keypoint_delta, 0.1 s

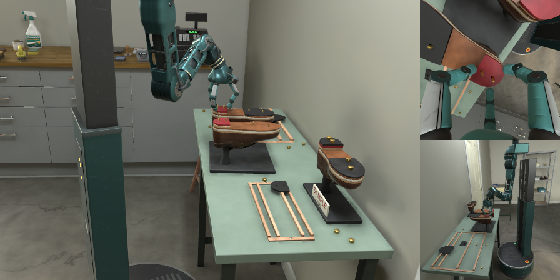R 54 465 1474, 0 100 0, -100 0 -7, 58, tips 0 -38 153, 32 18 152, -32 18 152. Base. Camera 657, 1 39 92, 100 -3 0

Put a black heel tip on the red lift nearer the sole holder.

R500499499505501501495501501t500499500i503502501m498501500 B500500500
